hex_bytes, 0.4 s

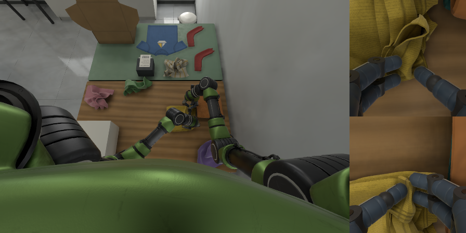R 101 840 399, -3 100 -6, 100 3 2, 3, tips 0 -9 143, 12 11 145, -12 11 145. L 102 835 255, 13 99 10, 99 -13 -10, 14, tips 0 16 145, 12 -15 146, -12 -15 146. Base. Camera 871, 0 93 36, 100 0 0

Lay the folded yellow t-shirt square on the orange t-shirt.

7EE84672D7EC7F7809F2D8007D481280081A81080082080F82982872585C8238F0DE48008008008007FD7FE800800800800800800
